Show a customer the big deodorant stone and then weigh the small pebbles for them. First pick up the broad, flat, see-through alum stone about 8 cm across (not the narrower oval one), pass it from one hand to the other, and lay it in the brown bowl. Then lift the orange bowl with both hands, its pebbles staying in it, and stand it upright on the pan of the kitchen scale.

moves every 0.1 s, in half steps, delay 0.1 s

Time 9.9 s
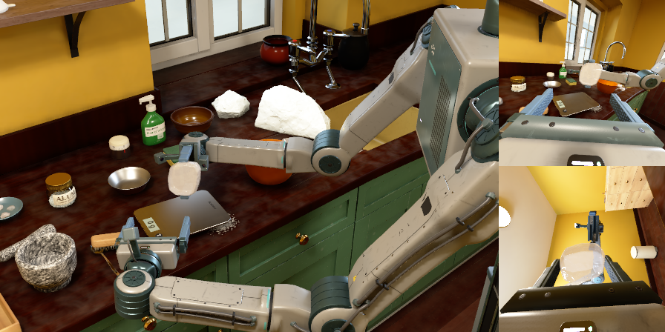C531 R463680529496483402499599483082e555684566 L455683499510498600599494490110e540684436

L538488616512518505500
L532488591509514504500
L521492555
hold
L505496505500502500500
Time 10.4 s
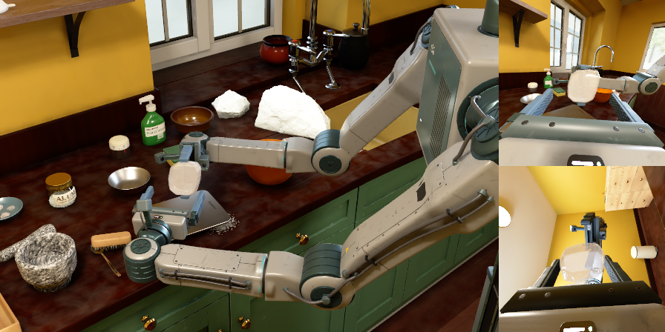C531 R463680529496483402499598483082e555684566 L461681520520492598598498479110e539681448

hold
hold
hold
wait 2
R505494497 L505494497
hold
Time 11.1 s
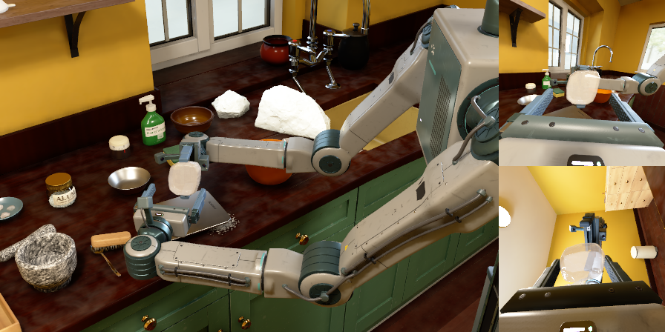C531 R463680529496483402499598483082e555684566 L461681521521492597598498478110e538681449

R505494497 L505494497
hold
L503496497
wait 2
L506496515
L510494533
